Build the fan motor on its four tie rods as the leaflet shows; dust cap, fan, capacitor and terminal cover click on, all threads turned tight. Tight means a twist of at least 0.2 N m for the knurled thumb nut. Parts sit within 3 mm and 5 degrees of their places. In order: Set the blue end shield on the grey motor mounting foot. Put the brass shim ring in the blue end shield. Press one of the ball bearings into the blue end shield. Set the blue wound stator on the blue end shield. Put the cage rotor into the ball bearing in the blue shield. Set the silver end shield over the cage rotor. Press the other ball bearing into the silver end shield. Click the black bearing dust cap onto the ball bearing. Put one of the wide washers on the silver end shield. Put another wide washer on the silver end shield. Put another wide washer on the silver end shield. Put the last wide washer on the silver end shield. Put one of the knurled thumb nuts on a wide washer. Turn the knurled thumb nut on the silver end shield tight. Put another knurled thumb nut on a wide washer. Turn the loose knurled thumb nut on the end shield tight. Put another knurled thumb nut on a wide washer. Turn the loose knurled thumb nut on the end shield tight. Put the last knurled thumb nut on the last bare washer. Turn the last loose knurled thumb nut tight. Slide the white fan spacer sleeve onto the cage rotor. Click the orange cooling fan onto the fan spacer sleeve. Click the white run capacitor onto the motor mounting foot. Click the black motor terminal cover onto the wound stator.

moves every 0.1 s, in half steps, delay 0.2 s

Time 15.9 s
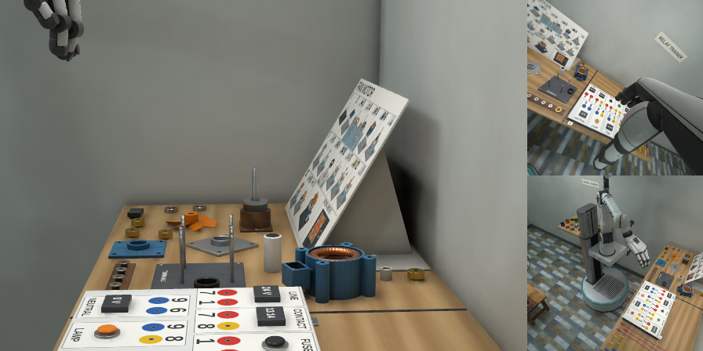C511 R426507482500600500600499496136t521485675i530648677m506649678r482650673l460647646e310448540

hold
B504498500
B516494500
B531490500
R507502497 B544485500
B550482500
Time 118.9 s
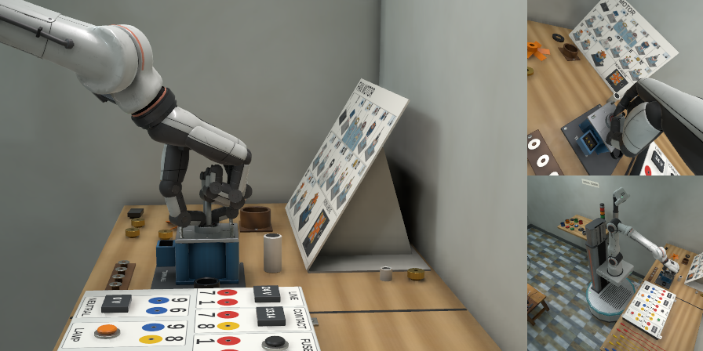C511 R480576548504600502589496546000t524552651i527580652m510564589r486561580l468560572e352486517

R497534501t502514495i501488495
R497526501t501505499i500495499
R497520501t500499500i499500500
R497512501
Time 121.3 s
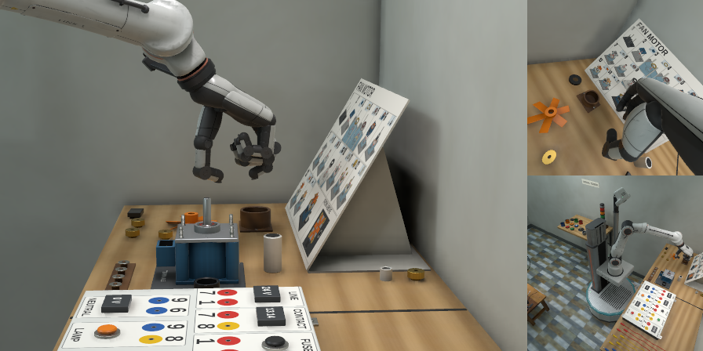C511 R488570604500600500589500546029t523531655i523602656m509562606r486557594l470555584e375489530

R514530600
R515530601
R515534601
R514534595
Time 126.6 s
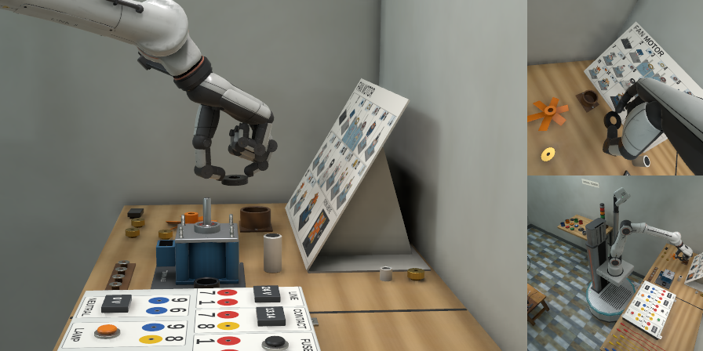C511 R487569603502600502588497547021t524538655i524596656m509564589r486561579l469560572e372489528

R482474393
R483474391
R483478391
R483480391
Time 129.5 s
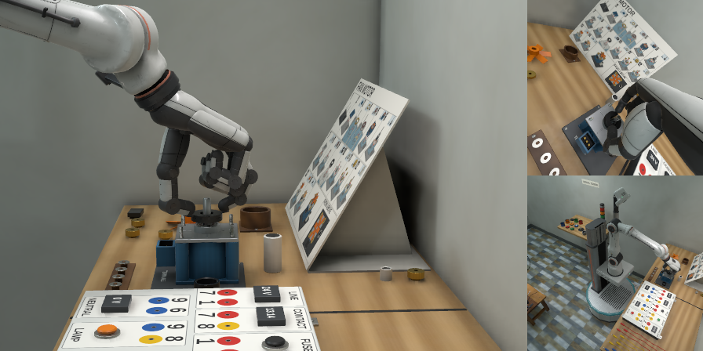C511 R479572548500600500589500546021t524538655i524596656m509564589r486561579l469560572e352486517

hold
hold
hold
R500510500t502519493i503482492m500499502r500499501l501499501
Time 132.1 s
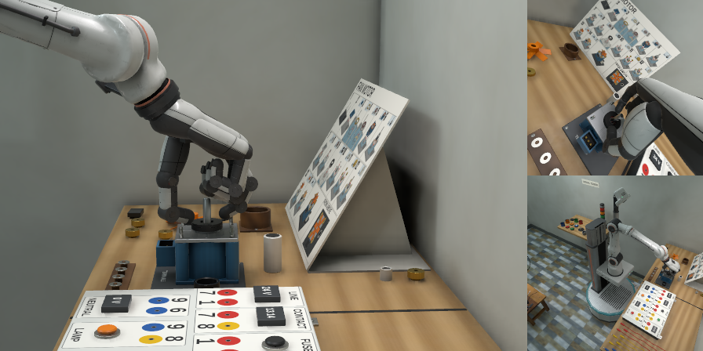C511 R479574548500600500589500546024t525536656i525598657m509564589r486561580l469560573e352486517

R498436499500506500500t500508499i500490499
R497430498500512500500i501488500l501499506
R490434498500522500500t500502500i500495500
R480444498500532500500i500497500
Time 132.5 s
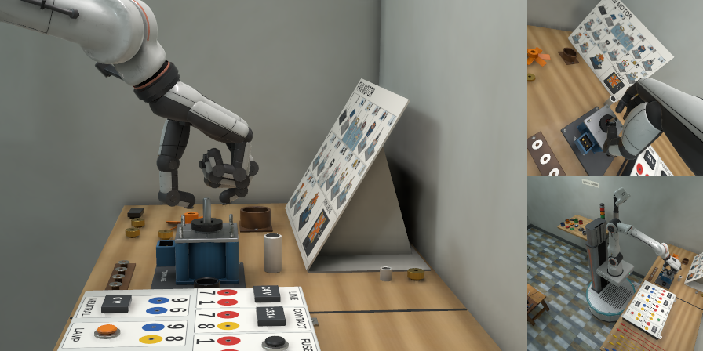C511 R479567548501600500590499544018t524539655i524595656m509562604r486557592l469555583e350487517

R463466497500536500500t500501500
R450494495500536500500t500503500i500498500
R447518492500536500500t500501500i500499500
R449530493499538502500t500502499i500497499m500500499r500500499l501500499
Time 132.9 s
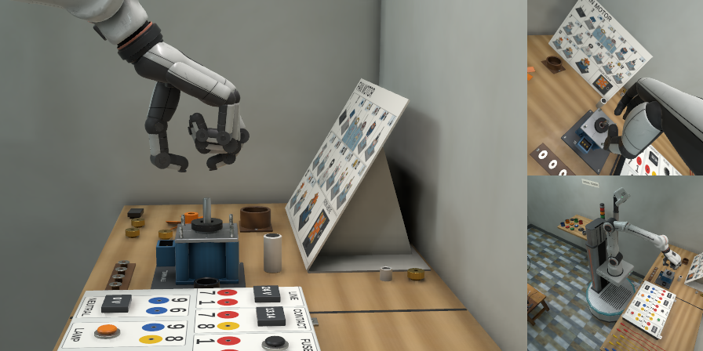C511 R475555548501600501597499524012t524542655i525589657m509562605r486558594l470555584e342487515

R450540495499538502500t500502500i500499500m499500500r500499500l501500500
R453544494499536502500i500498499
R455546495499536502500t501503499i501497499m500500497r500500497l500501498
R457546495498538503500t500501500i500501500m500500501r500501500l500500501
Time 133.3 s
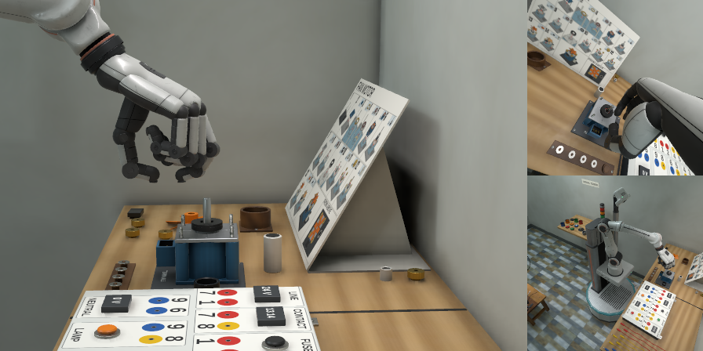C511 R464561547501600501600499496009t524544654i525587656m509562605r486557593l470555584e332490510

R459548496498538503500r500500501l500500501
R460550494499536502500
R462552495499536502500
R466554496499536502500
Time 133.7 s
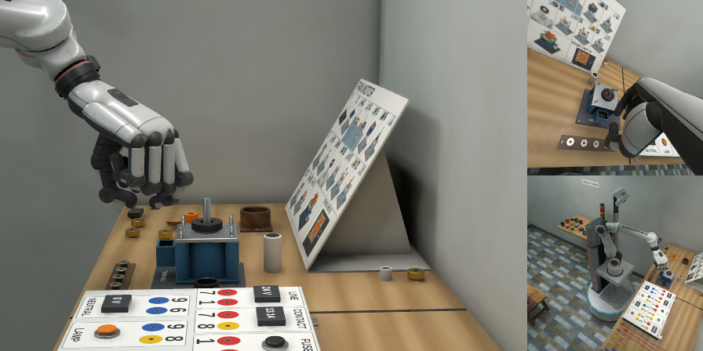C511 R456569546501600501596499472007t525546654i525587656m509561605r486557593l470555584e329491505

R472558498498538503500
R477558498499536504500
R487548498501526503500
R494536498499516502500
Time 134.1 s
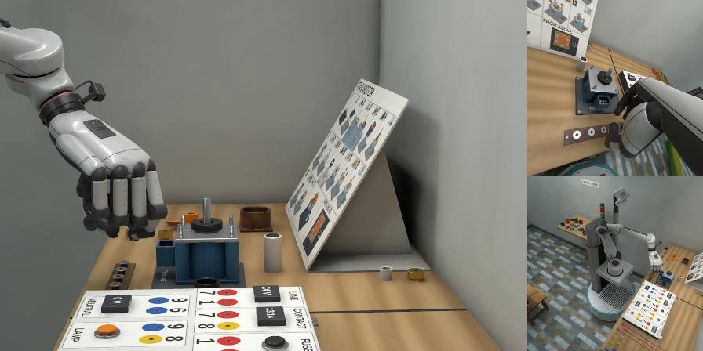C511 R447582545502600501582499443008t524546655i525588656m509561606r486557594l470555585e334490503

R498520499
hold
hold
hold
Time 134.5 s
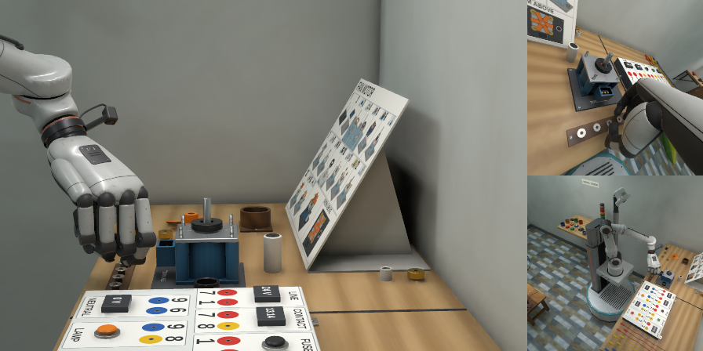C511 R446589545501600501574499432008t524546655i525588656m509561606r486557594l470555585e339489506

hold
R500510500
R500522500502500501500
R498526499
R499520497
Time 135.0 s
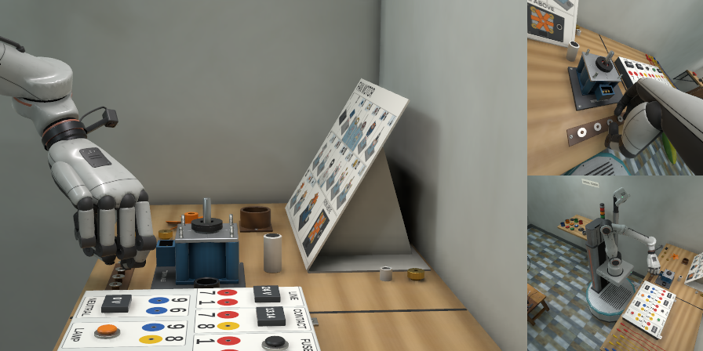C511 R446591545501600500574500433008t524546655i525588656m509561606r486557594l470555585e340489506

R499512497
hold
hold
R500498500t500503500i500497500
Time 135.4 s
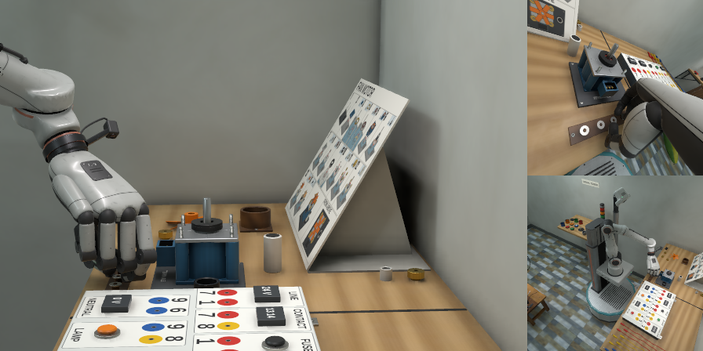C511 R446595545500600501574501433008t524546655i525588656m509561606r486557594l470555585e341488508

Rt500505500i500495500
hold
Rt500503500i501495500
Rt500502500i501495500
Rt500498500i500499500
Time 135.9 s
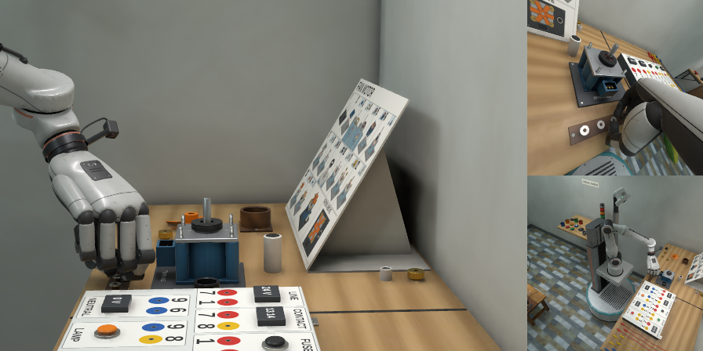C511 R446595545500600501574500433001t524550655i525584657m509561606r486557594l470555585e341488508

Rt500500499i500499498m500501498r500500499l500500499
Rt500502498i500498498m500499495r500500496l501500496
Rt500504499i500496499m500500495
R500496500m500500495r500500496l501501496
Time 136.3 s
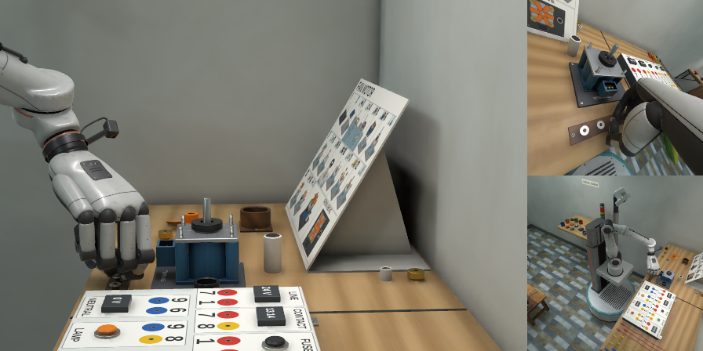C511 R446595545500600501574500433000t524550654i526582656m509562605r486557594l470555584e341488508

R500492500m500500495r500500496l501501496
R500484500500496500500t501503499i501496498m500500496r500500496
R501474498500492500500t501504499m500500496r500501496l500501497
R505460496500484500500m500501496r499501497l500501497
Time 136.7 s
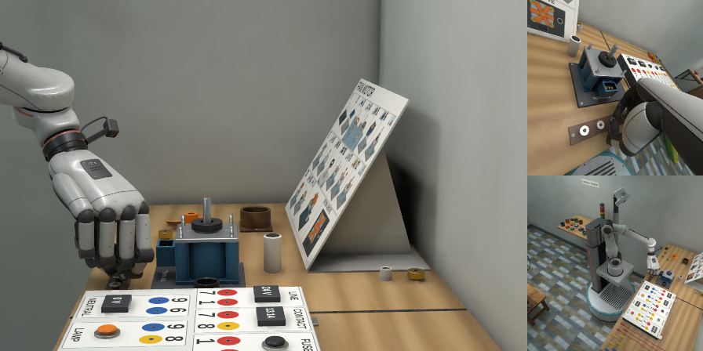C511 R446594545500600501574500433000t524551654i526581657m509562598r486557588l470556579e341488507

R509446497500476500500
R519436496500472500500m500501497r499502498l500501498
R532432496500468500500
R543436494500466500500
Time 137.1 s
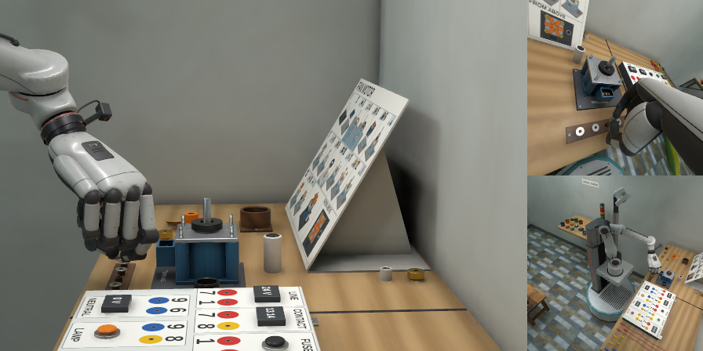C511 R447586545500600501581500442000t525551655i526580657m509562593r486557584l470558575e335490504

R552438492501464498500r500502499
R556448490501466498500
R560452491501466498500
R565458491501466498500
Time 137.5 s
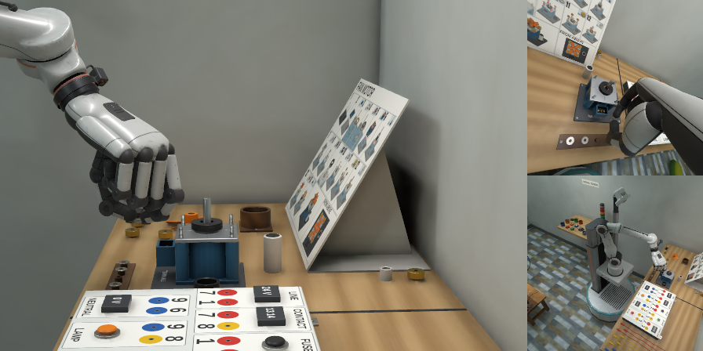C511 R455572544500600501593501464000t525551655i526580657m509563591r486560582l469558574e331491506

R568460489501464498500
R571468489501464498500
R571478489501466498500
R571496489502468497500
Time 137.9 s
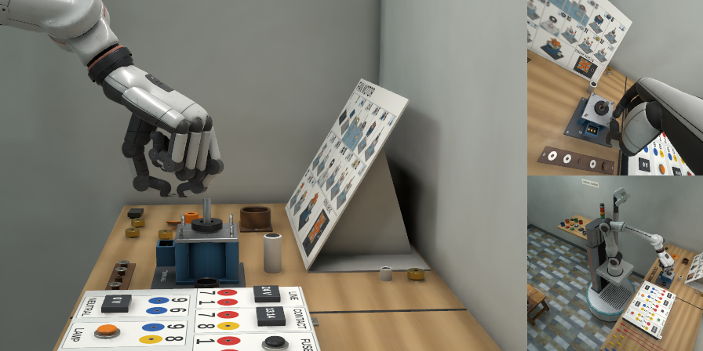C511 R469563542499600500600501490000t525551655i526580657m509563591r486561582l469558574e337488513

R565516491502470497500
R546540493502470497500
R525556495501470498500
R509556497501480498500
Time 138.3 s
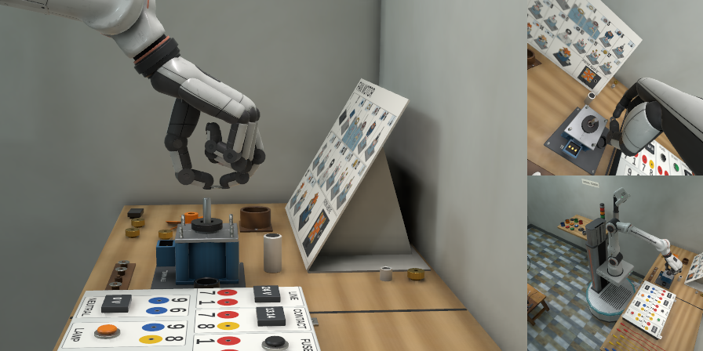C511 R485561540499600500599501515000t525551655i526580657m509563591r486561582l469558574e351487517

R502540501501492498500
R497520501501498498500
hold
hold
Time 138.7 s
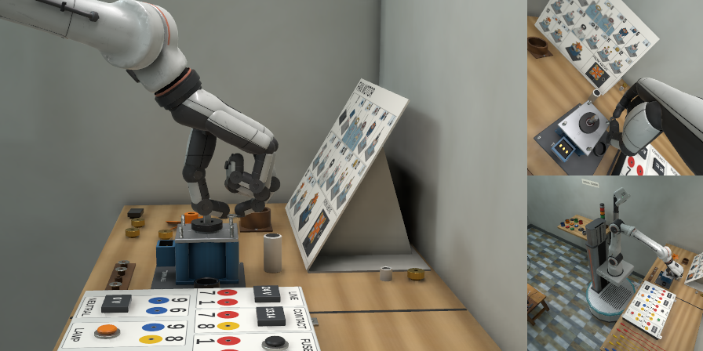C511 R489571539500600500595500530000t525551655i526580657m509563591r486561582l469558574e358486518

hold
hold
R500504500
R500510500501500498500
R498514499
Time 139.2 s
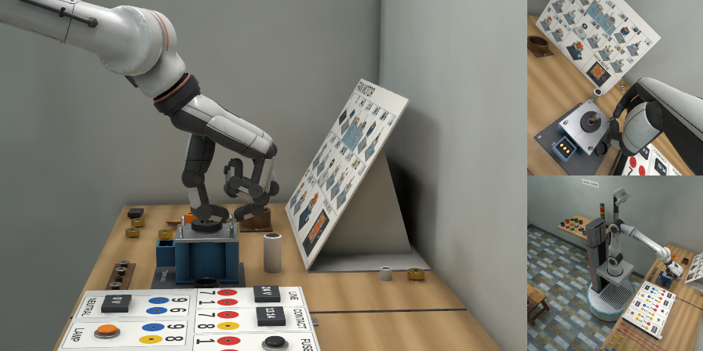C511 R488572539500600500595500530000t525551655i526580657m509563591r486561582l469558574e358486518

R498510499
R498506499
hold
hold
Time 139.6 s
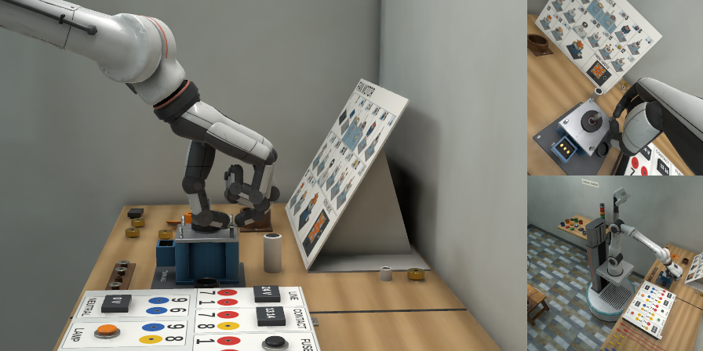C511 R489574539501600501595499530000t525551655i526580657m509563591r486561582l469558574e358486518

hold
R498506499
R498514499t500502499
R498514499t500501500i500499500
Rt500499500i500501500
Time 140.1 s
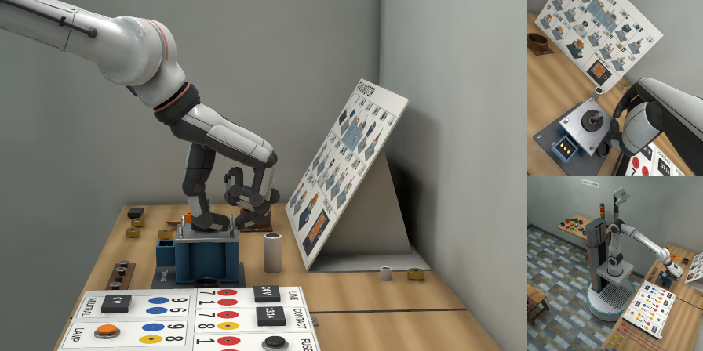C511 R489576539501600501595499530000t524552655i526581657m509563591r486561582l469558574e358486518

Rt500498500i500502500
R498496499t500497500i500502500
R500480500t500496500i499505500m500499503r500499502l500499502
R499460502500502500500t500499500i499503500m500499508r500498506l500498505
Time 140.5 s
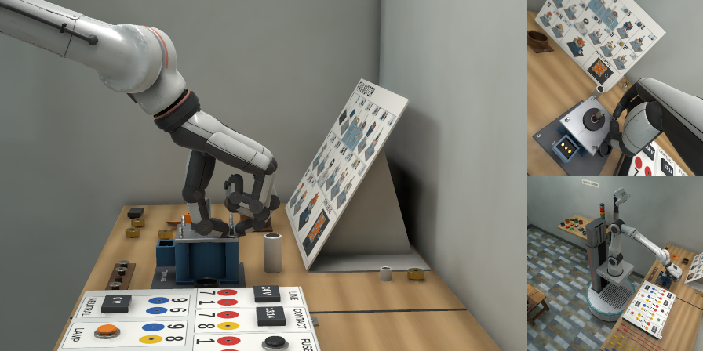C511 R489578539501600501595499530000t524551655i526582657m509563591r486561582l469558574e359486518

R494442501500514500500t500496500i499505500m500500509r500500505
R486436503500526500500m500500504r500501505
R473440508500534500500m500500503r500500503l501500502
R458452515499536502500m500500503r500500503l501500502
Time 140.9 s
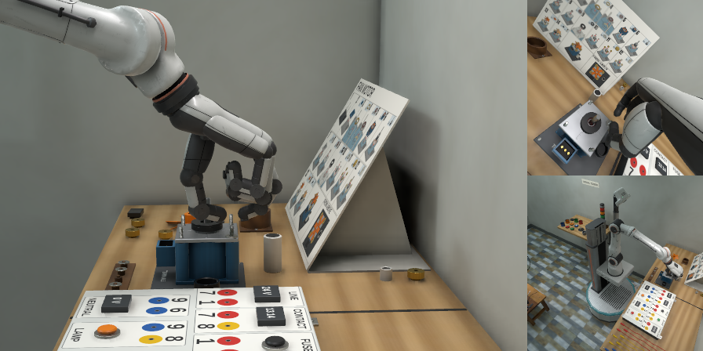C511 R488572540501600501596499529005t524548655i525586657m509562597r486559586l469557578e356486518

R446472518497536501500m500500503r500499502l500500502
R437488520497534501500m500500503r500499502l500500502
R435504520499534502500m500500503r500499502l500500502
R435514520501536503500r500499502l501500502
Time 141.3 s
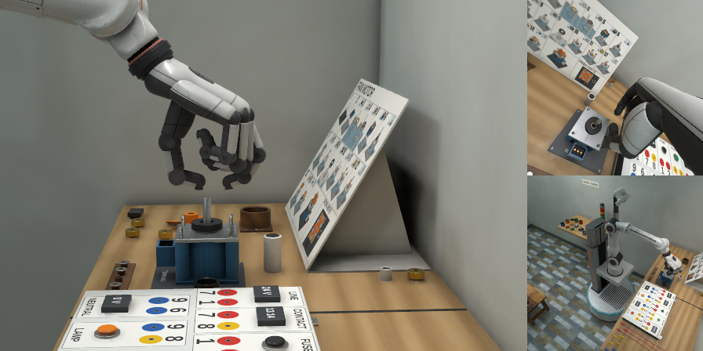C511 R480560542501600501600499500010t524544655i525589657m509562602r486559591l469556581e345487516

R437520520499534502500l501500502
R440524519499534502500r500499501
R440528519501534503500l500499501
R443534519501534503500
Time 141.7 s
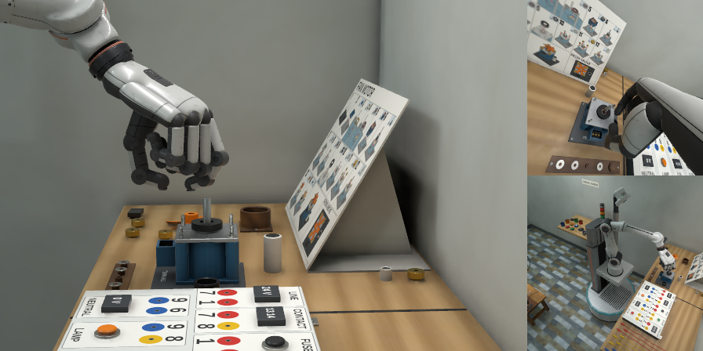C511 R468562546502600501597499477010t524544655i525589657m509561605r486558593l469556583e337489510

R447540517499536504500
R450544516499536504500
R455552515499534504500l501500500
R463558511499534504500
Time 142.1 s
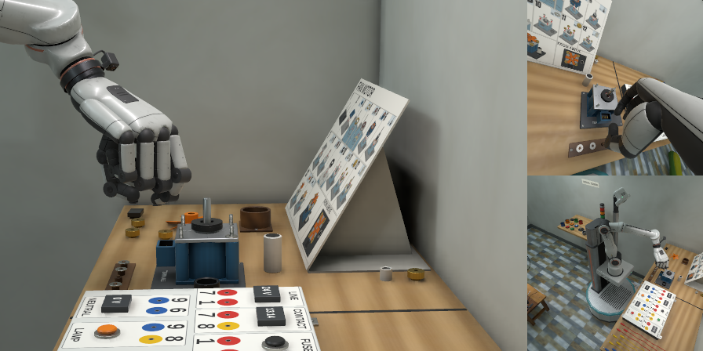C511 R454569551502600501586499450010t524544655i525589657m509562605r486557594l469555584e337489505

R473564508501534503500
R479564505501532503500
R489552502501524503500
R497536501499514502500
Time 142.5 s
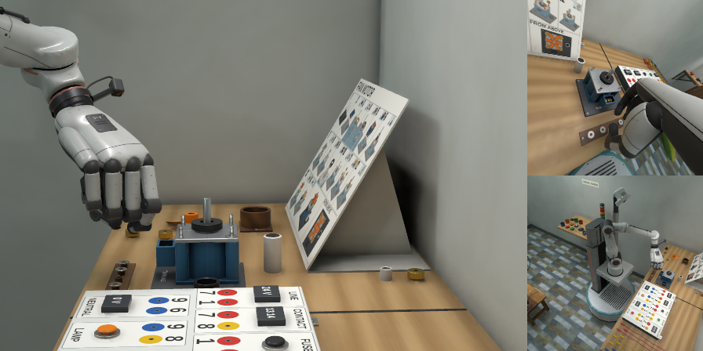C511 R447579553502600501573499431010t524544655i525589657m509562605r486557594l470555584e344488507

R498518499499506502500
R498506499
hold
hold
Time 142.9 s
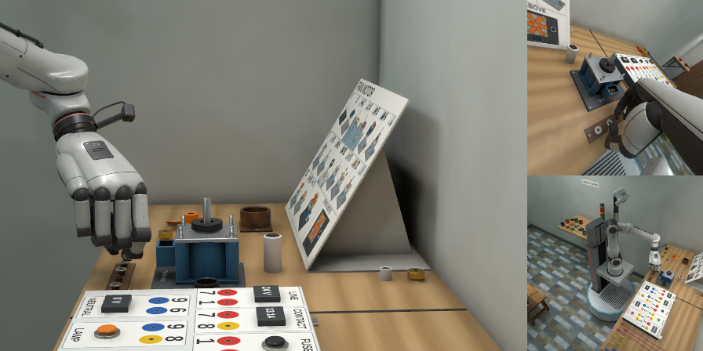C511 R445590554501600500561500421010t524544655i525589657m509562605r486557594l470555584e349487512

hold
R499510497
R499522497
R499526497
R498520499502498501500
R500510500
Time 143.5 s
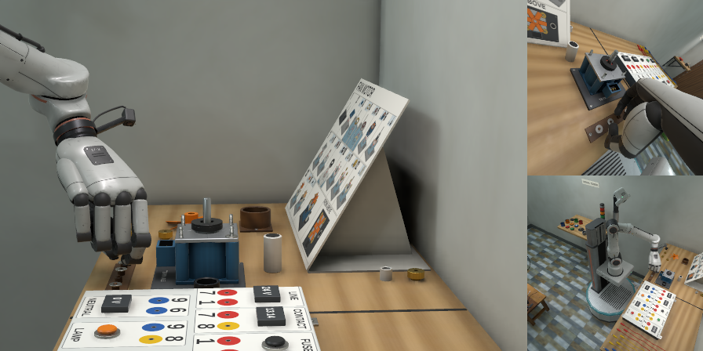C511 R445592554501600501561500421010t524544655i525589657m509562605r486557594l470555584e350487513

R498502499500500500500
hold
Rt500503500i500497500
R501500498t500505500i501494500
